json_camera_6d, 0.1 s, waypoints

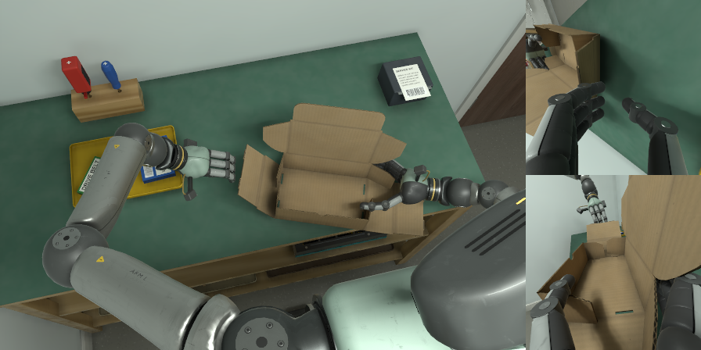R 275 20 1208, -98 -11 16, 17 -88 45, 116, tips 0 -68 145, 23 67 147, 0 66 147, -23 66 147. L -100 -8 1184, 64 20 74, -77 17 61, 25, tips 0 22 145, 23 -21 146, 0 -20 147, -23 -21 146. Base. Camera 2004, 0 -41 -91
{"right": {"position": [0.275, 0.020, 1.208], "rotation": [-0.092, -0.464, -0.881, 0.170, -0.879, 0.445], "gripper": 0.116, "thumb": [0.000, -0.068, 0.145], "index": [0.023, 0.067, 0.147], "middle": [0.000, 0.066, 0.147], "ring": [-0.023, 0.066, 0.147]}, "left": {"position": [-0.100, -0.008, 1.184], "rotation": [0.003, 0.964, -0.266, -0.770, 0.172, 0.614], "gripper": 0.025, "thumb": [0.000, 0.022, 0.145], "index": [0.023, -0.021, 0.146], "middle": [0.000, -0.020, 0.147], "ring": [-0.023, -0.021, 0.146]}, "base": [0.000, 0.000, 0.000]}

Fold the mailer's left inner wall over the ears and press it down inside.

{"right": {"position": [0.275, 0.021, 1.210], "rotation": [-0.096, -0.451, -0.887, 0.173, -0.885, 0.431], "gripper": 0.116, "thumb": [0.000, -0.068, 0.145], "index": [0.023, 0.066, 0.147], "middle": [0.000, 0.066, 0.147], "ring": [-0.023, 0.067, 0.147]}, "left": {"position": [-0.087, -0.005, 1.182], "rotation": [0.004, 0.964, -0.267, -0.770, 0.173, 0.614], "gripper": 0.024, "thumb": [0.000, 0.021, 0.145], "index": [0.023, -0.020, 0.147], "middle": [0.000, -0.020, 0.147], "ring": [-0.023, -0.021, 0.146]}, "base": [0.000, 0.000, -0.001]}
